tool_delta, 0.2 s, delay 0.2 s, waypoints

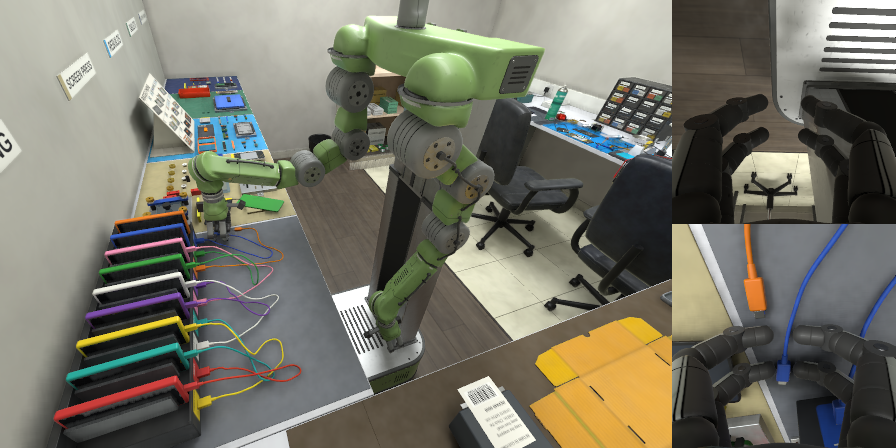R -351 675 755, -2 100 0, 15 0 -99, 15, tips 19 -16 130, 18 16 130, -18 16 130, -18 -16 131. L 246 1033 600, 25 96 9, -35 0 94, 30, tips 18 23 147, 18 -23 147, -18 -23 147, -18 23 147. Base. Camera 1495, 3 63 78, 100 -4 0

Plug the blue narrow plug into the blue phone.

R500500501500500500497t500503500i500498500m500500500r500502500 L500499500500500500499t500500499i500500500m500500500r500500501 B500500500
